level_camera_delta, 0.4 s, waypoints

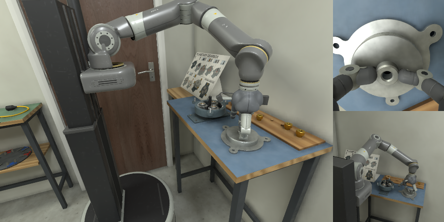R 268 348 532, 1 100 3, 33 -3 94, 28, tips 0 -29 157, 30 115 165, 0 23 159, -30 117 164. Camera 372, -3 41 91, 100 7 0

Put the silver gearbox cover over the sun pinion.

R500442502500500500485t500516493i500490506m500477489r500492505
